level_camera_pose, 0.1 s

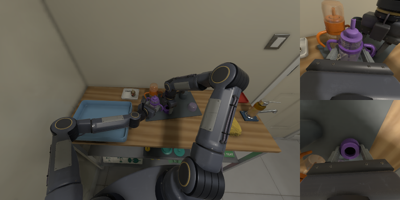R 125 680 518, 0 100 0, 41 0 -91, 62. L 31 642 528, 53 33 78, 82 0 -57, 67. Base. Camera 707, 0 75 66, 100 0 0
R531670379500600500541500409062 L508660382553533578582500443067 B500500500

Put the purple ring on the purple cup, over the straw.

R531667380500600500542500409061 L508660382553533578583500444061
